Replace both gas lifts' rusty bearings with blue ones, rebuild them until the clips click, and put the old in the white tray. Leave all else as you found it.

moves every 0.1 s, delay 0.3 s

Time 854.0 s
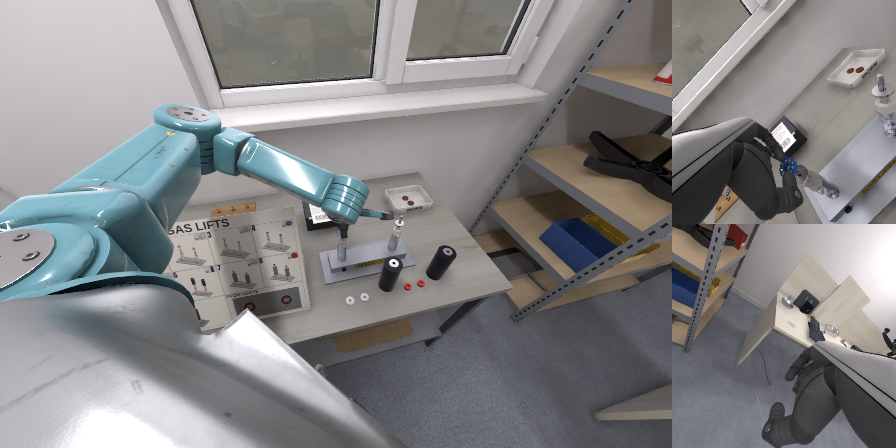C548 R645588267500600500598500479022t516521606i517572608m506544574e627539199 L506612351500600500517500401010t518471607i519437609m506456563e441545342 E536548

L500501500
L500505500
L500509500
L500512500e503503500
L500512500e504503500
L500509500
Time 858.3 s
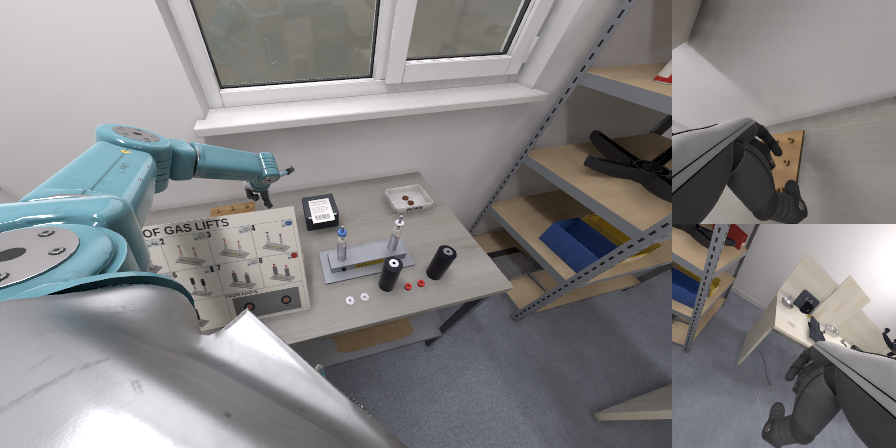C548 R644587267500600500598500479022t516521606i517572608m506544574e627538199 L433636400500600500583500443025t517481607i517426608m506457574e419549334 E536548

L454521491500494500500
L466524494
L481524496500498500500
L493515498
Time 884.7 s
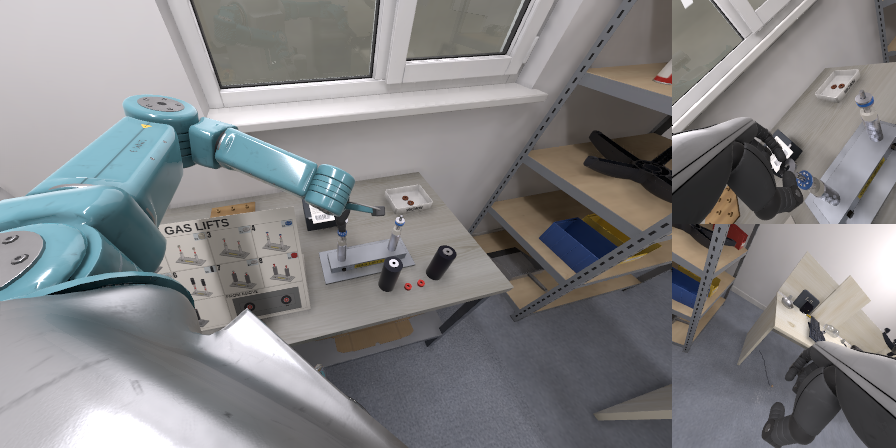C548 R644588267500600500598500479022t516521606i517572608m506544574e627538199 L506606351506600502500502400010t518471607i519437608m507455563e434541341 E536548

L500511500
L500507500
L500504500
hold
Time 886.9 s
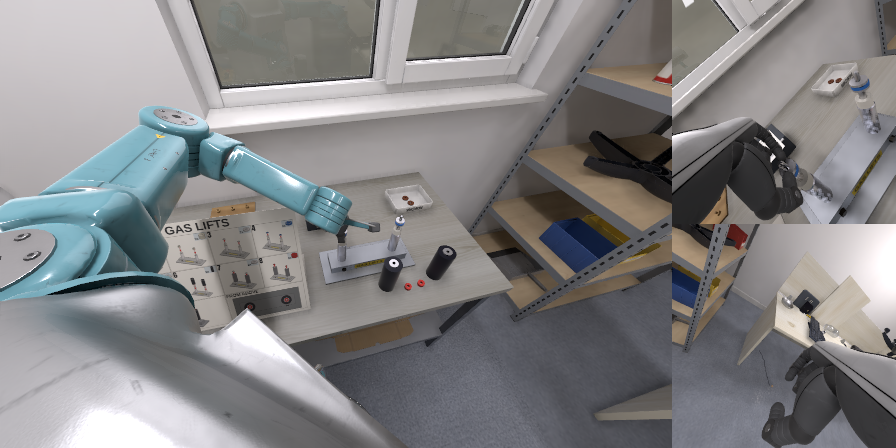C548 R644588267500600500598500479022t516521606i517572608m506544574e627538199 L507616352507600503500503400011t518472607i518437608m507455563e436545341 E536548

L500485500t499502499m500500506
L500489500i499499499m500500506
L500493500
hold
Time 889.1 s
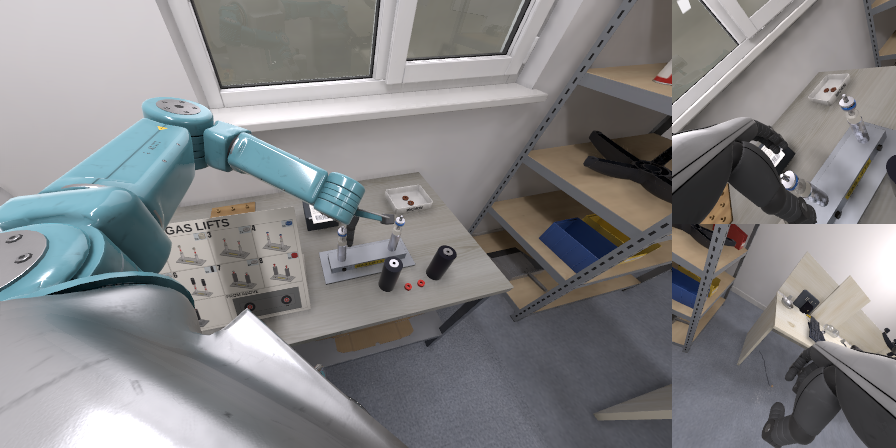C548 R645588267500600500598500479022t516521606i517572608m506544574e627539199 L514607348506600502495503400079t515502624i523408625m507406625e442542342 E536548

L541521478499508502500t500498500i500501500m500501500e546514492
L531522484500506501500t500494500i500503500m500504500e533514492
L519520491500504500500t500501500i500499500m500501500
L508513496
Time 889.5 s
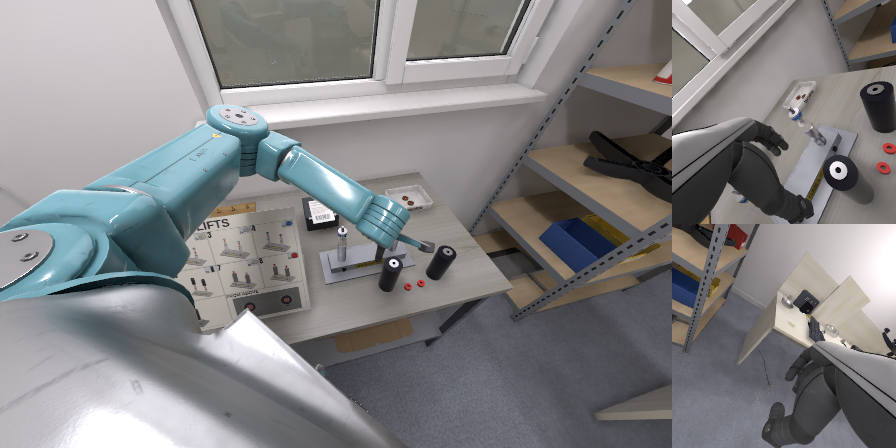C548 R645588267500600500598500479022t516521606i517572608m506544574e627539199 L532614338501600500482501402072t515497624i524411625m506409625e463546342 E536548

Li500498500m500499500
L501500500500500500500
hold
hold
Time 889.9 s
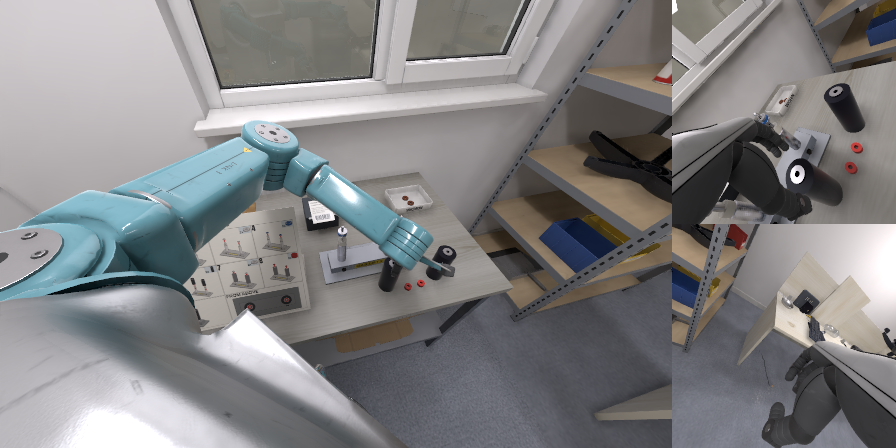C548 R645588267500600500598500479022t516521606i517572608m506544574e627539199 L542622333500600500476500403068t515495624i524412625m506412625e473551339 E536548

L499503501t500495500i500505500m500505500
L499507502
L500513501t500495500m500505500
L500517500t500496500i500505500m500505500
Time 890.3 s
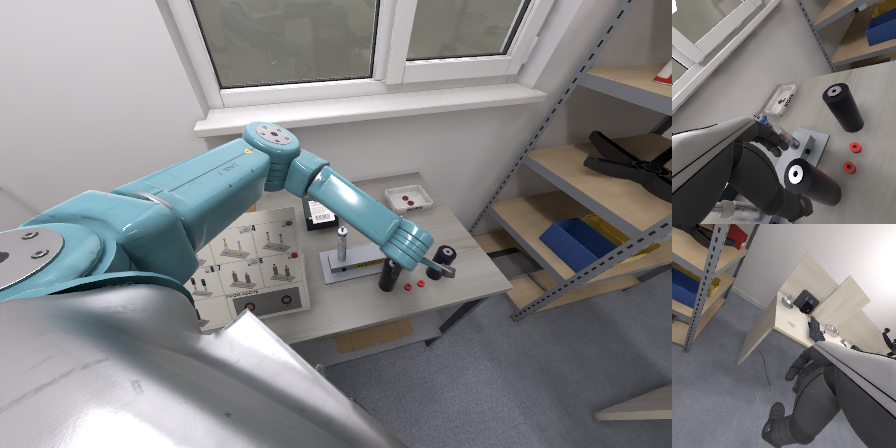C548 R645588267500600500598500479022t516521606i517572608m506544574e627539199 L542622333500600500476500403070t515496624i524411625m506411625e473551339 E536548

L500517499t500496500i500505500m500505500
L500513500t500496500i500505500m500505500
L500509500t500496500i500505500m500505500
L500505500t500496500i500505500m500505500
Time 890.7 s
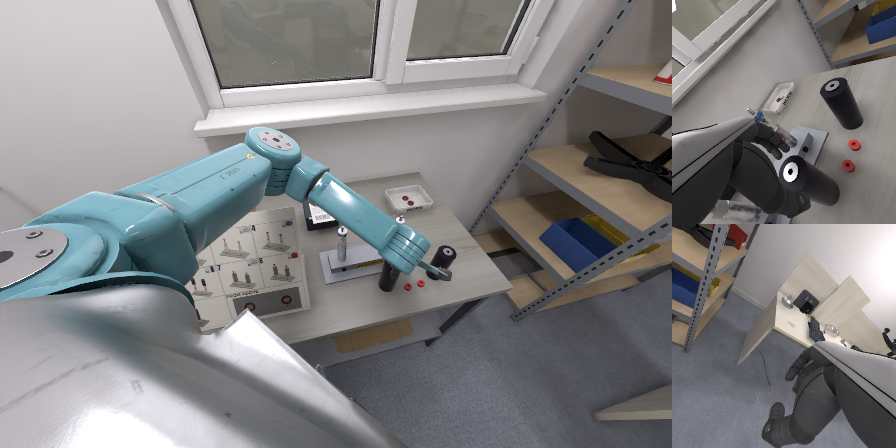C548 R645588267500600500598500479022t516521606i517572608m506544574e627539199 L542627334500600500476500403059t515490624i524416625m506417625e473554339 E536548

Lt500496500i500505500m500505500
Lt500496500i500505500m500505500
L500500500i500502500m500501500
Lt500489499i500504499m500504499
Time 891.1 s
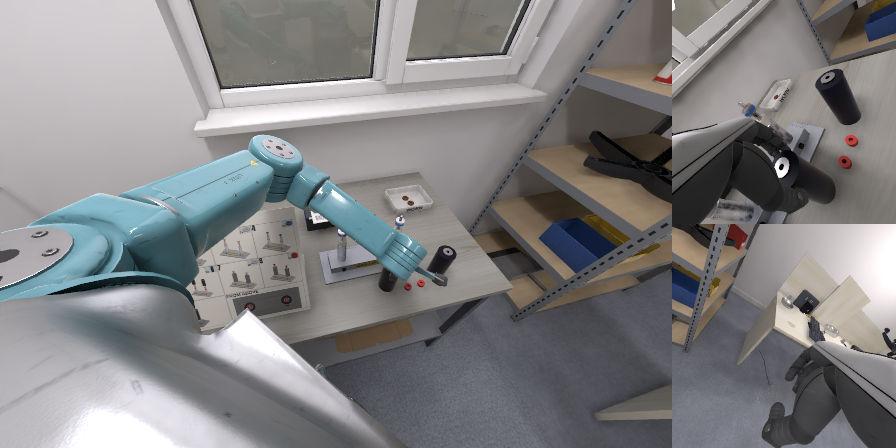C548 R645588267500600500598500479022t516521606i517572608m506544574e627539199 L542631334500600500476500403048t516486624i524423625m506423625e474556338 E536548

Lt501482497i499507499m500507498
Lt501482496i499509498m500508497
Lt501481496i499511498m500510497
Lm500511497
L500497500
L500492500e501493502
L500483500e500488503
L500475501e498485504
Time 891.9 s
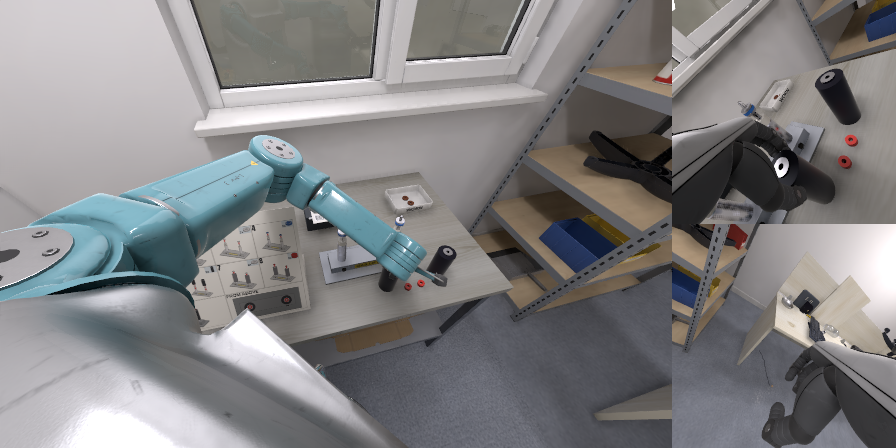C548 R645588267500600500598500479022t516521606i517572608m506544574e627539199 L542631334500600500476500403043t515483624i524425625m507425625e474557338 E536548

L500465500e497481505
L501458500e497478505
L501452500e497475504
L500449500e497473503
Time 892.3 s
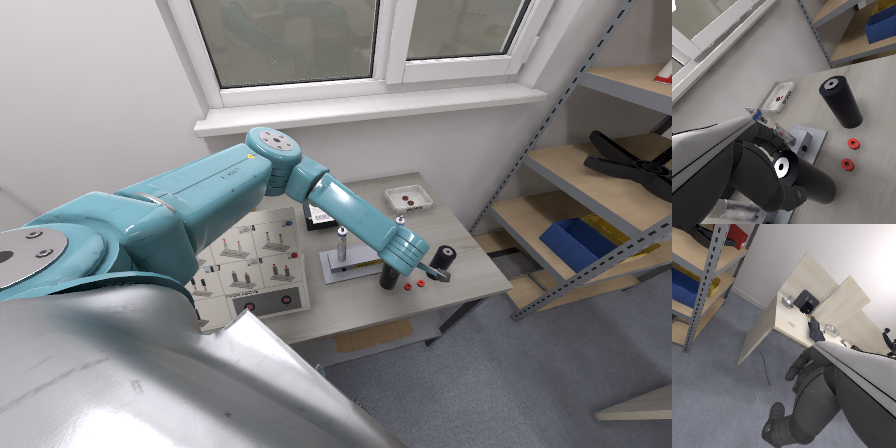C548 R644588267500600500598500479022t516521606i517572608m506544574e627538199 L542626334500600500476500403043t515483624i524426625m507426625e473553339 E536548

L499448500e495472503
L500450500t502481497m499510498e498473501
L500457500e499476500
L499464501
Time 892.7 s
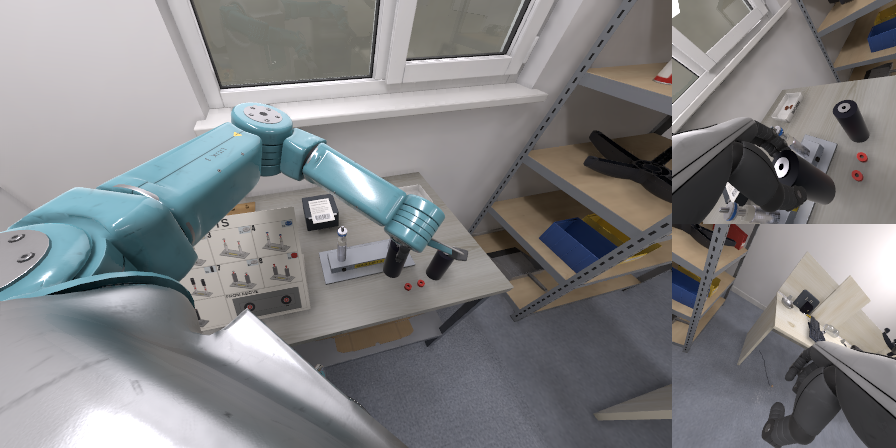C548 R645588267500600500598500479022t516521606i517572608m506544574e627538199 L542607334500600500476500403043t515483624i524426625m507426625e472543341 E536548

L491470505
L481473510
L469479516
L461485520
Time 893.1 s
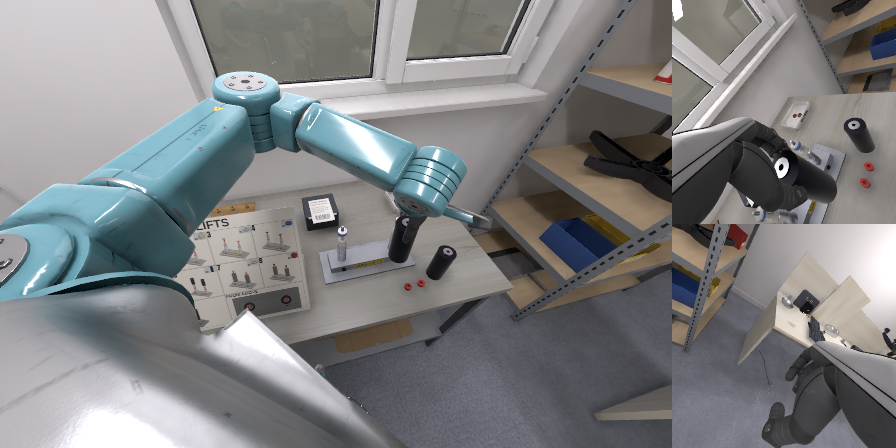C548 R644587267500600500598500479022t516521606i517572608m506544574e627538199 L541589334500600500476500403043t516484624i524426625m506426626e470533341 E536548

L457491522e449496500
L456494522e448496496
L456496522
L459499521
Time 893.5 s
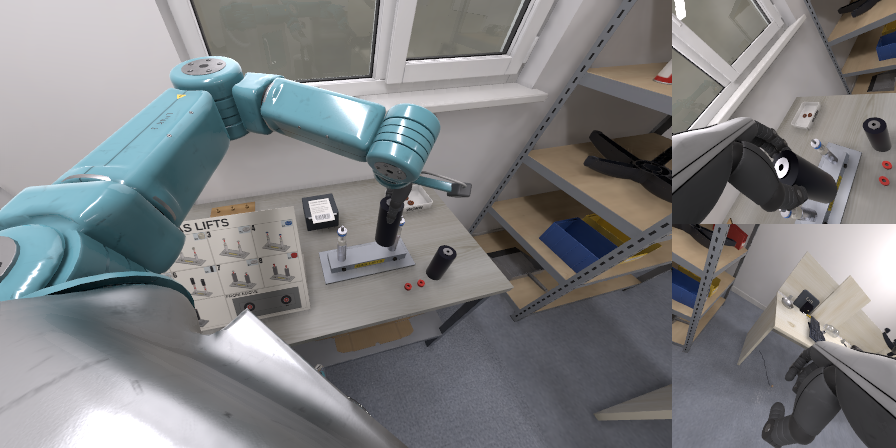C548 R644587267500600500598500479022t516521606i517572608m506544574e627538199 L530580340500600500476500403043t516484624i524426625m506426626e456529343 E536548

L469506516
L481511510
L492509504
hold
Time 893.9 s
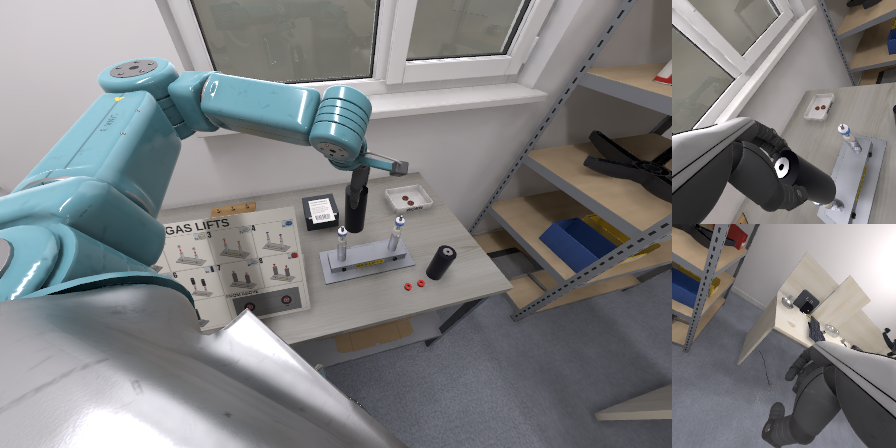C548 R645588267500600500598500479022t516521606i517572608m506544574e627539199 L512579349500600500476500403043t516484624i524426625m506426626e434530340 E536548

L500499500
hold
hold
L500501500
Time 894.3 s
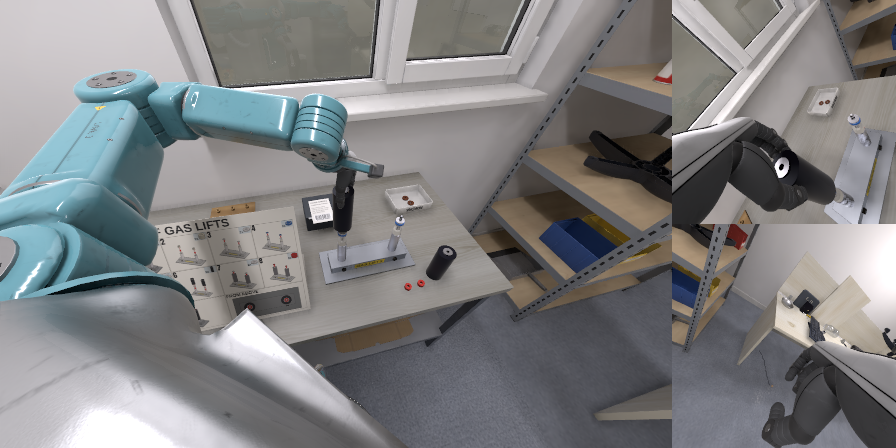C548 R644588267500600500598500479022t516521606i517572608m506544574e627539199 L507582351500600500476500403043t516484624i524426625m506426626e428532339 E536548

L501504500
L500511500t500480496m501509497
L500516500
L500524500
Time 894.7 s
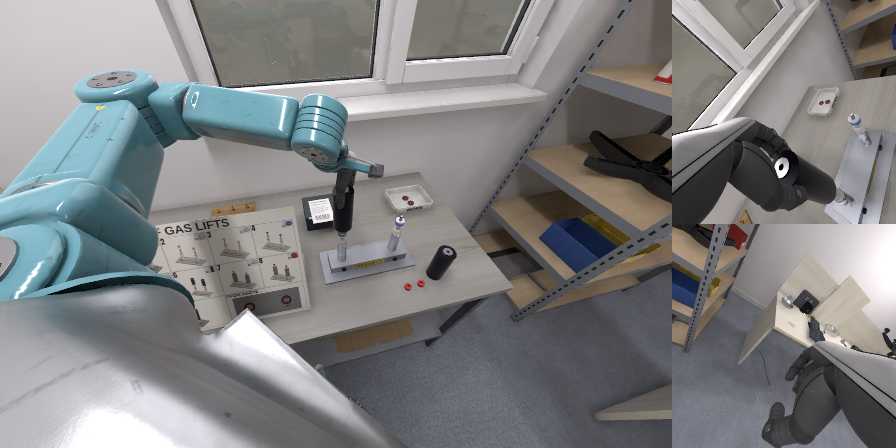C548 R644588267500600500598500479022t516521606i517572608m506544574e627538199 L507582352500600500476500403043t516484624i524426625m506426626e428532339 E536548

L500530500
L500534499e503512501
L500535500e504511501
L500532500
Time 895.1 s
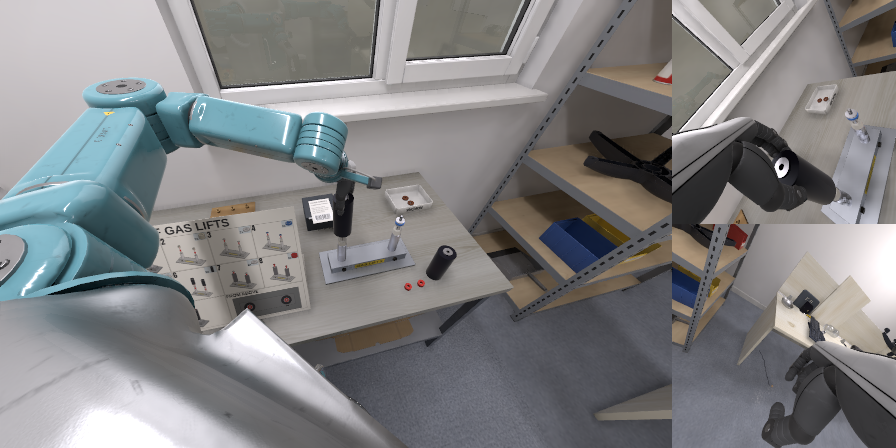C548 R644588267500600500598500479022t516521606i517572608m506544574e627538199 L507589352500600500476500403043t515484624i524426625m507426626e429535339 E536548

L500527499
L500521499
L500516500
L500511500
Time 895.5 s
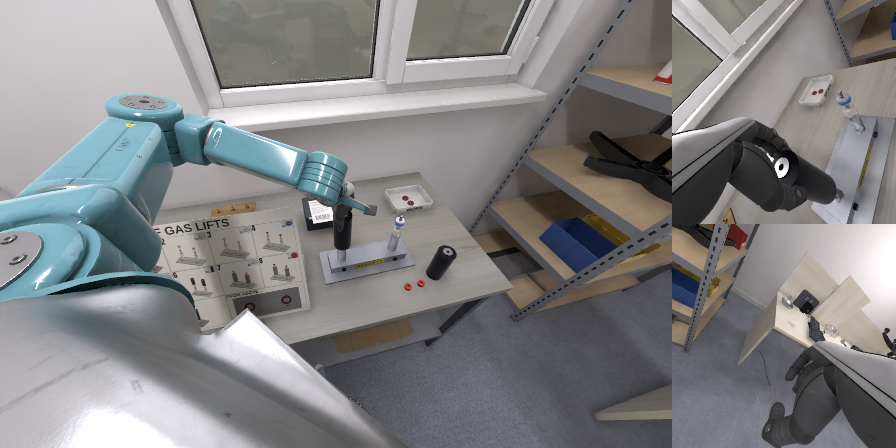C548 R644588267500600500598500479022t516521606i517572608m506544574e627539199 L507604352500600500476500403043t515484624i524426625m507426626e430540339 E536548

L500509500
L500508500
L500508500
L500508500
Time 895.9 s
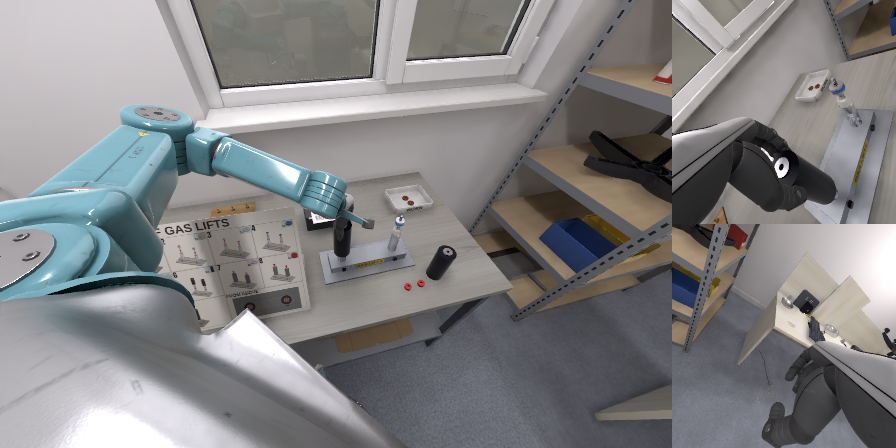C548 R644588267500600500598500479022t516521606i517572608m506544574e627538199 L507612351500600500476500403043t515484624i524426625m507426626e431544339 E536548

L500506500
L500503500
hold
hold
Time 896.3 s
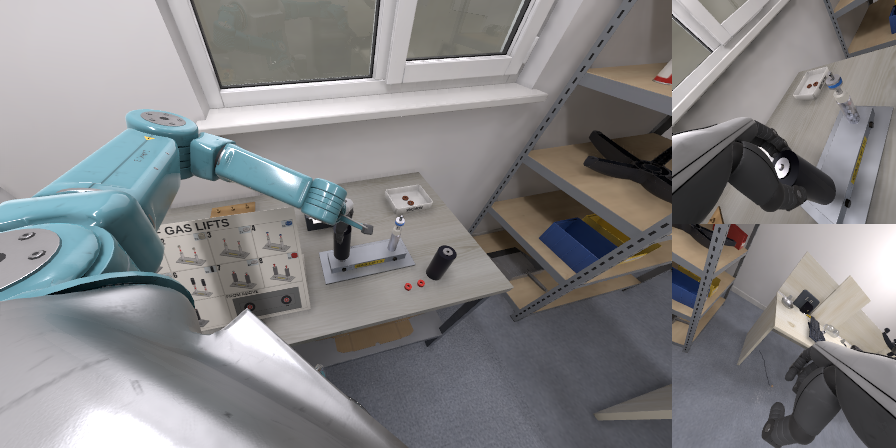C548 R644588267500600500598500479022t516521606i517572608m506544574e627538199 L507615352500600500476500403043t515484624i524426625m507426625e432546339 E536548

L500501500t501490499i499505500m500505499
Lt501500500i500501500m500501500
Lt500501500i500499500m500499500
Lt500501500i500498500m500498500
L500496499t500501500i500498500m500498500
L500488499t500502500i500497500m500497500
L500477500t500507500i500491500m500491500e497486501
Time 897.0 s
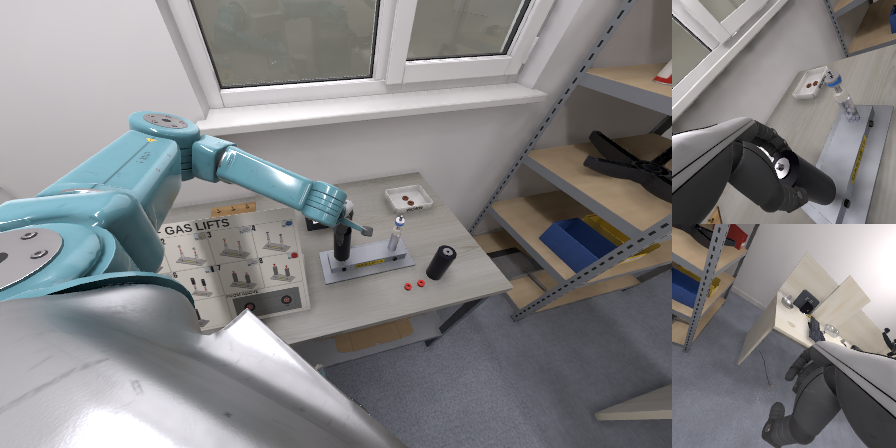C548 R645588267500600500598500479022t516521606i517572608m506544574e627539199 L507616352500600500476500403046t516486624i525425626m507425626e432546340 E536548

L502471500t500510500i499488500m500488500
L512474499500501500500
L526481497500503500500t500504500
L541489496500505501500
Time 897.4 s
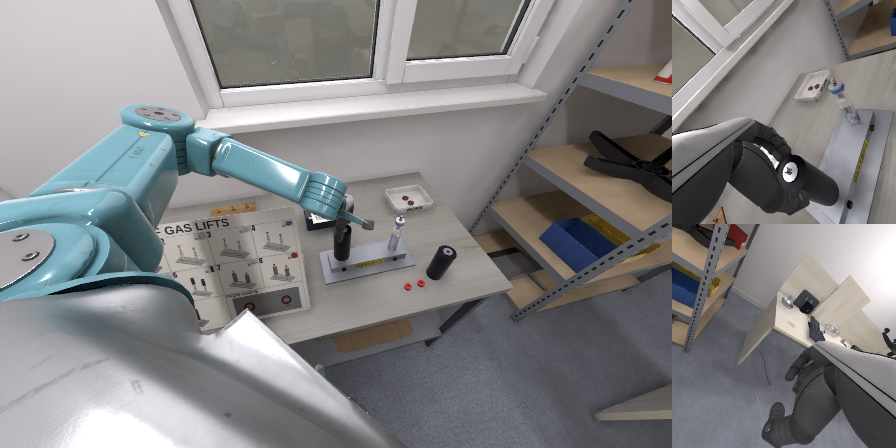C548 R644587267500600500598500479022t516521606i517572608m506544574e627538199 L507610351500600500476500403057t516490625i525418626m507418626e431544340 E536548

L551494494500507500500
L555498493500507500500e550500505
L555500494500507500500e550499502
L555501494500507500500e550501498
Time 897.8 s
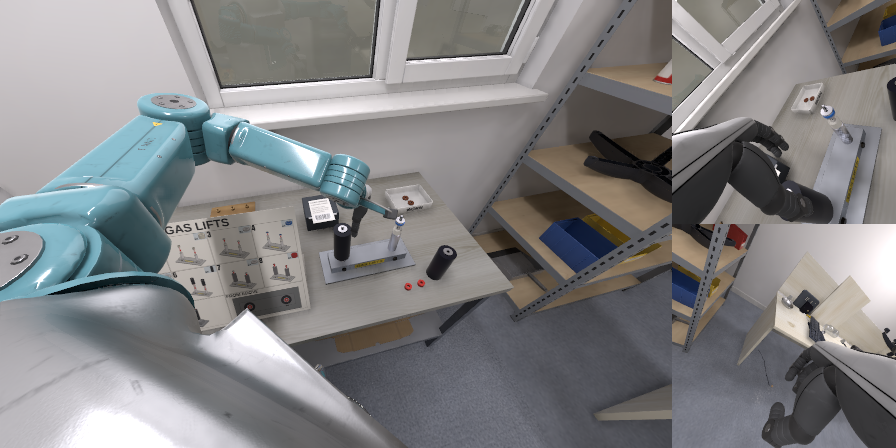C548 R644587267500600500598500479022t516521606i517572608m506544574e627538199 L520603350500600500471500404070t515496625i524411626m507411626e440540342 E536548

L554502494500507500500e547503495
L554504493500507499500e546504492
L554508493501507499500e545507489
L552515494501507499500e543511486
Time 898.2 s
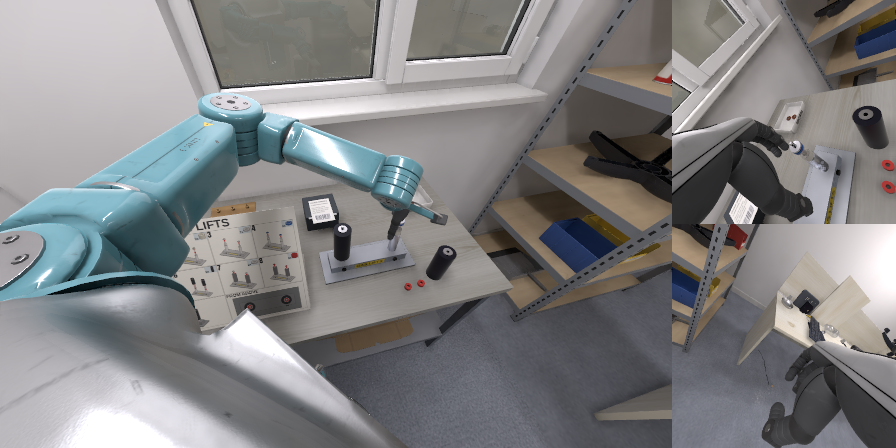C548 R644588267500600500598500479022t516521606i517572608m506544574e627539199 L543603348499600500462499408070t515496625i524411626m507411626e461541343 E536548

L550521495500507499500e543514482
L546527495500507499500
L542530495501507499500
L530531497501505500500
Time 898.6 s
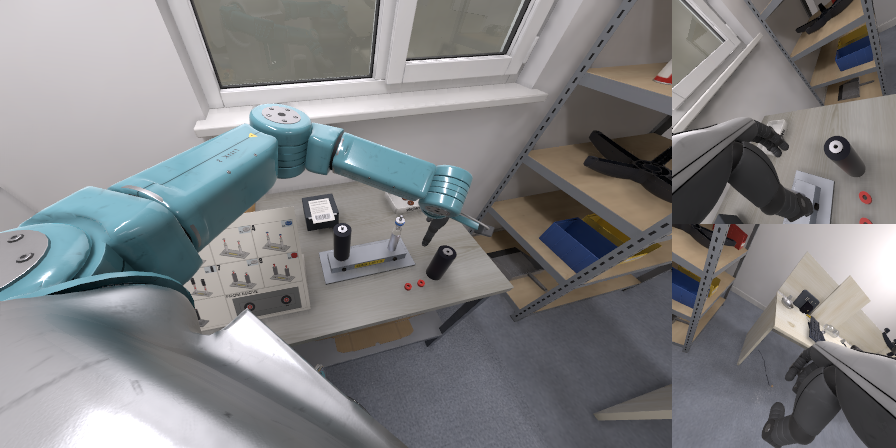C548 R644588267500600500598500479022t516521606i517572608m506544574e627538199 L565607345499600500453499412070t516496625i524411626m507411626e480543338 E536548

L518527498501503499500
L507516500
hold
L500501501500500500500
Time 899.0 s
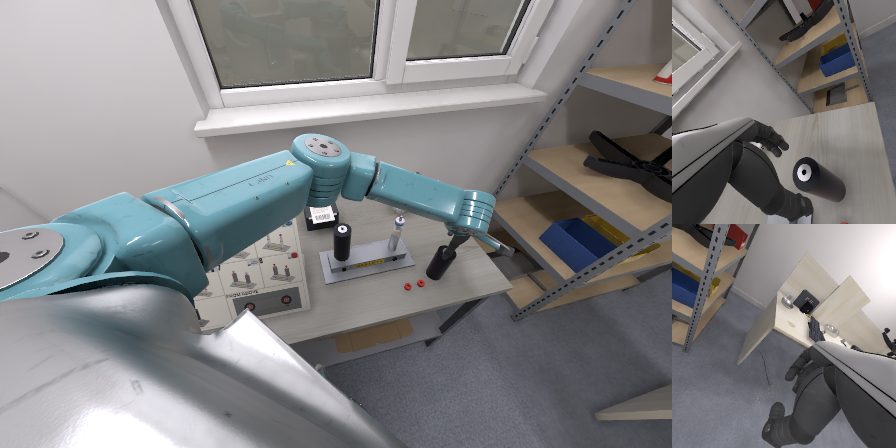C548 R644588267500600500598500479022t516521606i517572608m506544574e627539199 L580620343499600500446499416070t516496625i524411626m507411626e495551329 E536548

hold
L500500500
L499501500t500495500i500504500m500505500
L499504501
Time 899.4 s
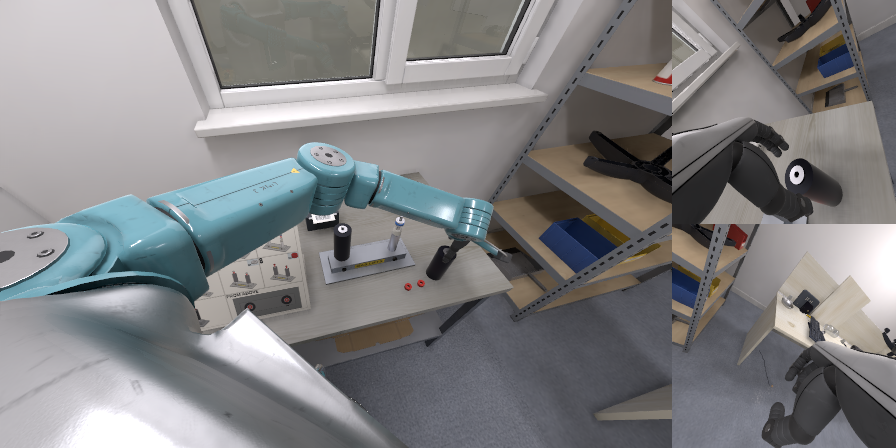C548 R645588267500600500598500479022t516521606i517572608m506544574e627539199 L581622343500600500445500416070t516496625i524411626m507411626e497554328 E536548

L500510501i500504500m500505500
L501516500t499496500i500504500m500505500
L500518500t499496500i500504500m500506500
L500515500t500496500i500504500m500506500
L500511500t500496500i500505500m500506500
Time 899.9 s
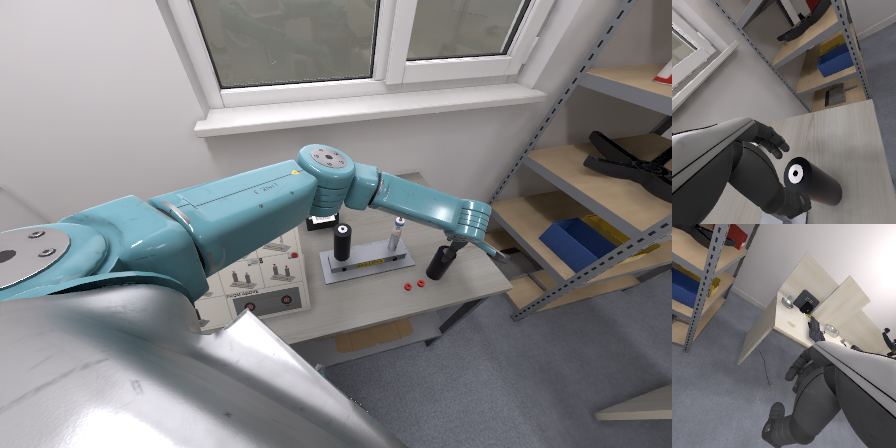C548 R645588267500600500598500479022t516521606i517572608m506544574e627539199 L581624343500600500445500416061t516492625i524415626m507416626e497555327 E536548

L500507500t500496500i500505500m500506500
L500504500t500496500i500505500m500506500
Lt500496500i500506500m500501500
Lt500501500i500506500m500500499
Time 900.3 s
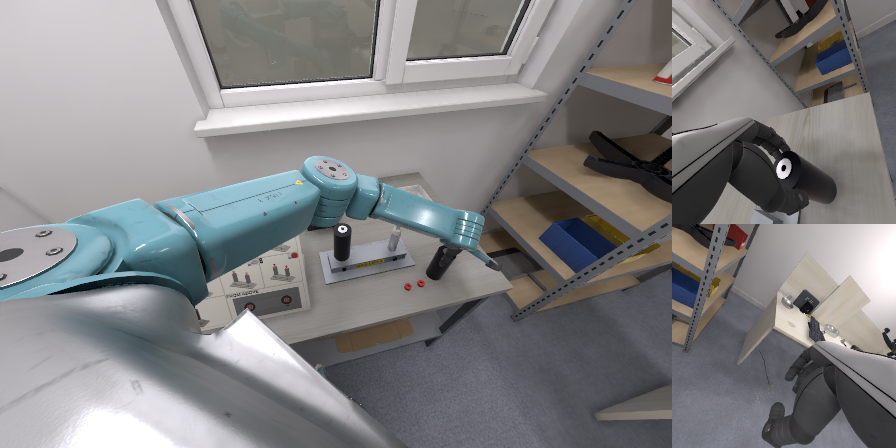C548 R645588267500600500598500479022t516521606i517572608m506544574e627539199 L581630343500600500445500416051t515487625i524420626m507423626e498559325 E536548

Lt500499500i500501500m500502499
Lt501492499i500503499m500506498
Lt501484498i499506499m500509498
Lt501480496i499509498m499510497
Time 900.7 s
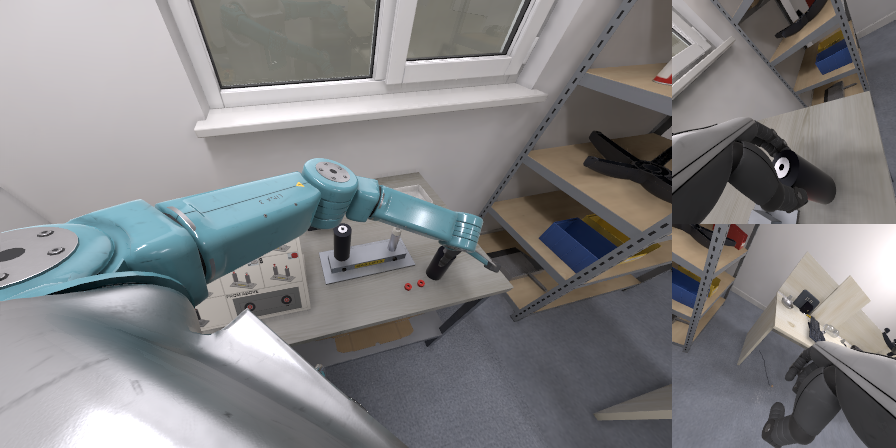C548 R645588267500600500598500479022t516521606i517572608m506544574e627539199 L581631343500600500445500416046t515486625i524425626m507425626e498559325 E536548

hold
L500498500t502481496i499510498m499511497e501495502
L500495500
L500488501
L500479501
L500470500
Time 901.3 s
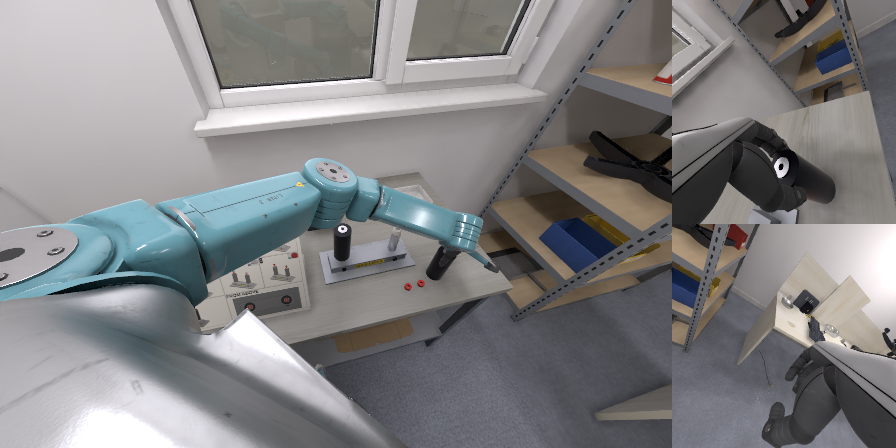C548 R644588267500600500598500479022t516521606i517572608m506544574e627539199 L581631343500600500445500416043t515484624i524426625m506426625e498559325 E536548

L500461500
L500454500
L500450500t500481497m500510498e496471508
L500448501e498470506
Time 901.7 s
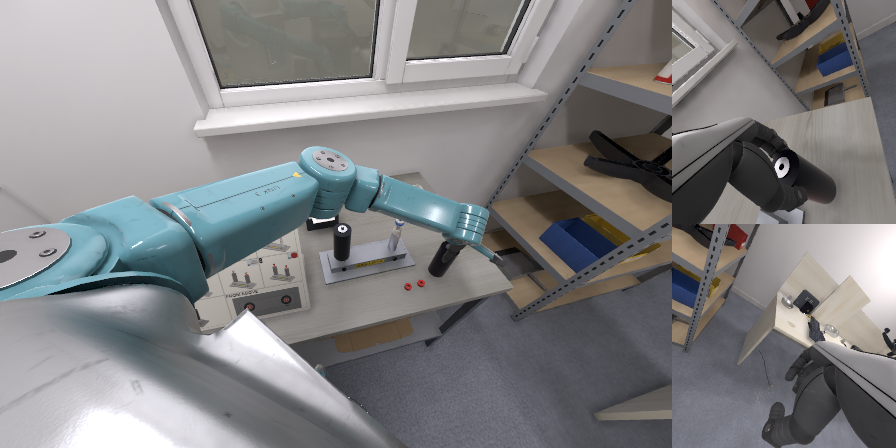C548 R644587267500600500598500479022t516521606i517572608m506544574e627538199 L581624343500600500445500416043t516484624i524426625m506427625e497554327 E536548

L500447500e497471505
L500452500e498475503
L500461500e499479501
L495468503e495483503
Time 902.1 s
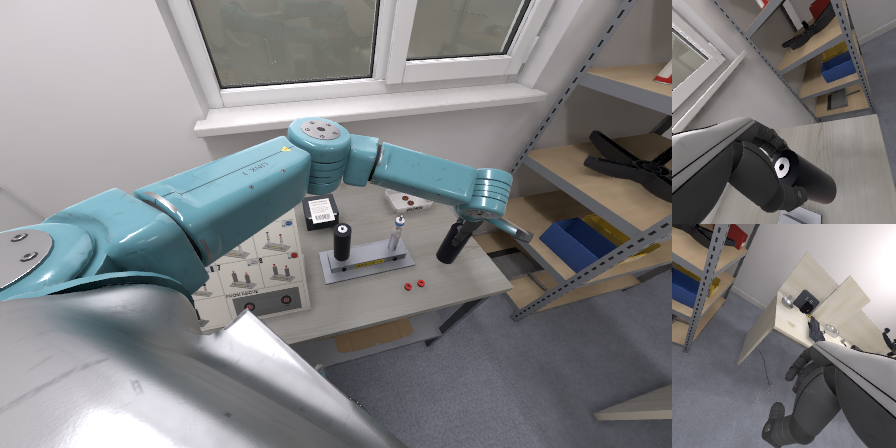C548 R645588267500600500598500479022t516521606i517572608m506544574e627538199 L581604343500600500445500417043t515484624i524426625m506427626e495544331 E536548

L487472507e486486508
L476476513e476487513
L467482519e467490516
L461487522e460494517
